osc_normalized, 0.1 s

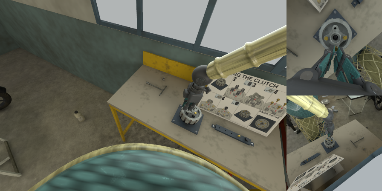R 554 -177 151, 0 0 -100, -100 -7 0, 9. Base. Camera 125 11 729, 63 10 -77, 15 -99 0

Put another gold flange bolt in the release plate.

[-0.004, 0.002, -0.010, 0.000, 0.000, 0.000, 0.89, 0.000, 0.000, 0.000]
